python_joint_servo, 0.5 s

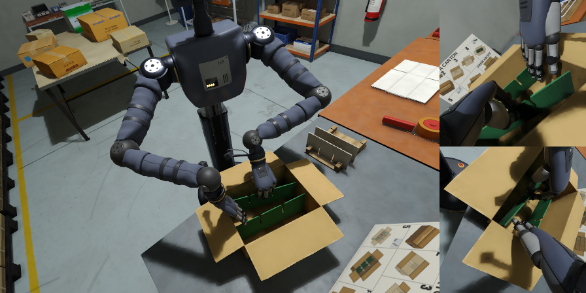R joints 65 37 -76 89 69 -80 -40, 544 -201 129, 9 -53 -84, 6 85 -53, 30, tips 56 104 75, 26 143 97, 5 153 102, -17 145 98, -40 123 85. L joints 62 21 -93 103 22 -78 85, 510 -10 102, 5 -2 -100, -99 10 -5, 0, tips 14 -37 124, 23 -50 125, 6 -50 125, -10 -43 56, -22 -42 50. Torso joints 800. Base. Camera 925 -214 862, -69 14 -71, 34 93 -15
right.servo_j([1.135, 0.651, -1.331, 1.551, 1.204, -1.395, -0.700])
right.gripper.move(0.030)
right.move_thumb(0.056, 0.104, 0.075)
right.move_index(0.026, 0.143, 0.097)
right.move_middle(0.005, 0.153, 0.102)
right.move_ring(-0.017, 0.145, 0.098)
right.move_little(-0.040, 0.123, 0.085)
left.servo_j([1.086, 0.359, -1.617, 1.793, 0.381, -1.354, 1.487])
left.gripper.move(0.000)
left.move_thumb(0.014, -0.037, 0.124)
left.move_index(0.023, -0.050, 0.125)
left.move_middle(0.006, -0.050, 0.125)
left.move_ring(-0.010, -0.043, 0.056)
left.move_little(-0.022, -0.042, 0.050)
torso.move(0.800)
base.move(0.000, 0.000, 0.000)

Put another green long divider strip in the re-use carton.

right.move_thumb(0.055, 0.104, 0.075)
right.move_middle(0.005, 0.153, 0.101)
left.servo_j([1.076, 0.306, -1.562, 1.685, 0.456, -1.411, 1.517])
left.move_thumb(0.015, -0.053, 0.119)
left.move_index(0.021, -0.042, 0.122)
left.move_middle(0.005, -0.042, 0.121)
